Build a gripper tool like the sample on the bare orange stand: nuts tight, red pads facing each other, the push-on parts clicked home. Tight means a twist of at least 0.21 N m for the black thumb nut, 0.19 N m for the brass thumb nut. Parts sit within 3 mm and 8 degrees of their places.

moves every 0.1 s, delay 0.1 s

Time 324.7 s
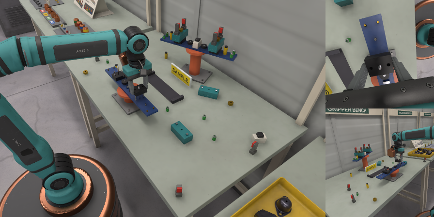C542 R474666460500600500417500444056

R499522500
R499521500
R499517500
R499510500
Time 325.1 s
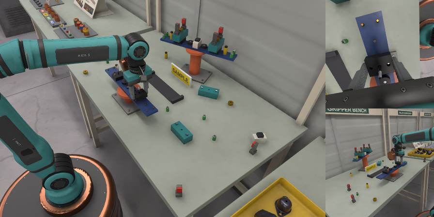C542 R474672460500600500417499443056

hold
hold
hold
R499500500500500500510
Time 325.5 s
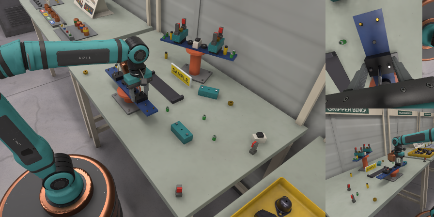C542 R474675460500600500417500443056

R499500500500500500509
hold
hold
R499499499
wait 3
R499491500
R500483499
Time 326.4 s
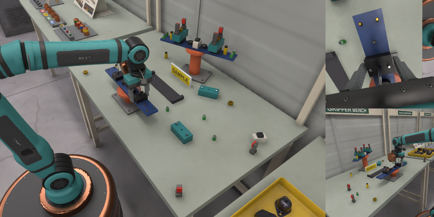C542 R474675460500600500418500443065

R503474496
R509470491
R524473481
R538480470
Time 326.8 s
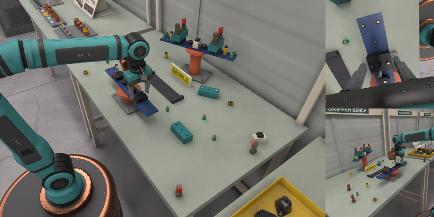C542 R475668459500600500417500444065

R551489460500501500500
R558496454
R560502452
R561507451
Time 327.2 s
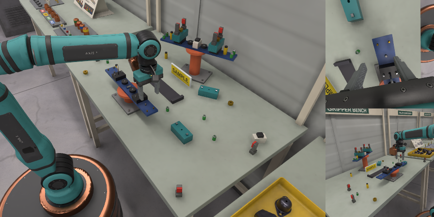C542 R487665450499600500417500444065

R561515451499501499500
R559521452
R554531456499501499500
R546539462
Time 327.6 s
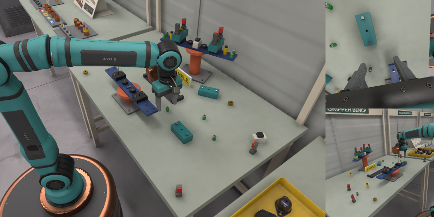C542 R505668435499600501417500445065

R533540473
R520535484
R509523492
hold
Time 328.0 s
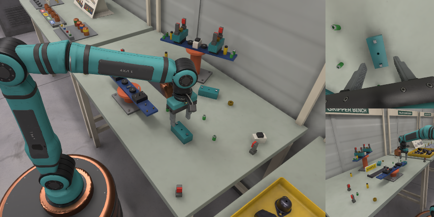C542 R518679426500600500416500445065

hold
hold
hold
hold
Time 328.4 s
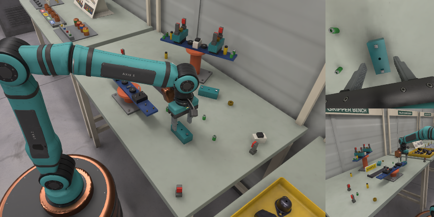C542 R519683425500600500416500445065

R499504500
R499510500
R499519500
R499525500
R499526500
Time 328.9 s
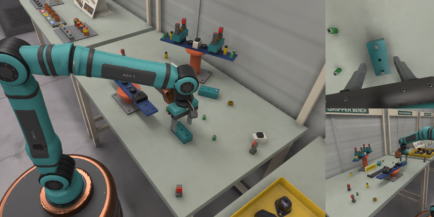C542 R519685425500600500416500445065

R499522500
R499515500
R499509500
hold
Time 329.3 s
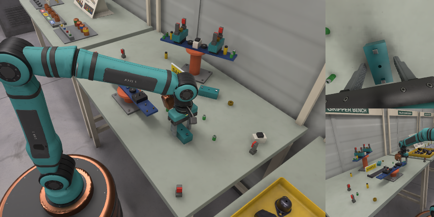C542 R519693425500600500416500445065

hold
hold
R499499500500500500460
R499499500500500500460
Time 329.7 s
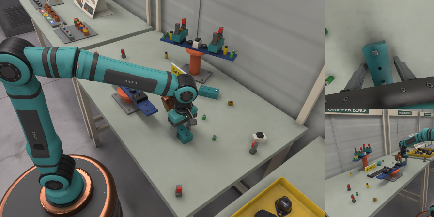C542 R519694425500600500416500445065

R499499500500500500460
R499499500500500500490
R499499500500500500490
R499499500500500500490
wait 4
R498491500
R498481501500501500500
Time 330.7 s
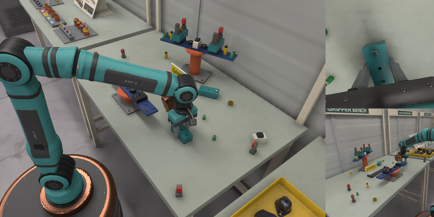C542 R519694425500600500416500445044

R496462503500503500500
R493446505500506500500
R486433510500512500500
R479429515500519500500
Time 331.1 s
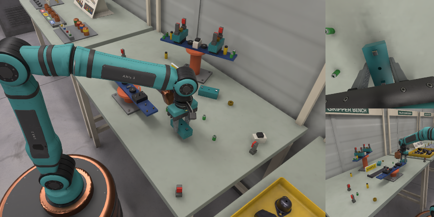C542 R518684426500600500415500448044

R470431522500528500500
R463437528500535500500
R456445534500542500500
R451452538500547500500
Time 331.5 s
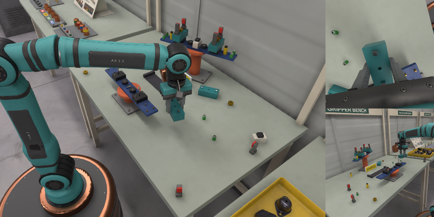C542 R508662433500600500402500479044

R446460542500552500500
R443468544500555500500
R440477546500558500500
R439485546500559500500
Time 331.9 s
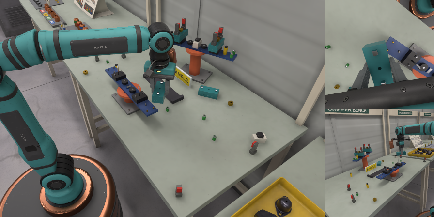C542 R494653444500600499403500526044

R442494543501556499500
R449502538501549500500
R462508527501536500500
R476511517500523500500
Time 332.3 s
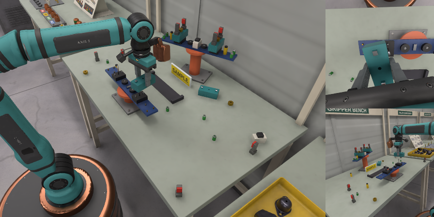C542 R476651457500600500435500576044

R488509509
R495506504500505500500
hold
hold
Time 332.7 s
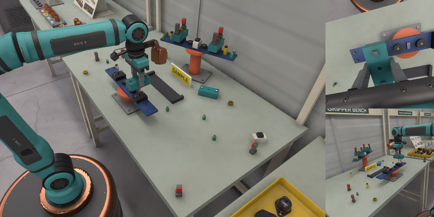C542 R474654460500600500443500582044

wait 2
R499500499
R499502499
R499504499
R499505500
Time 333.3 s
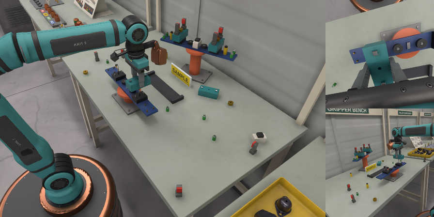C542 R474655460500600500443500582044

R499510500
R499515500
R499522500
R499524500
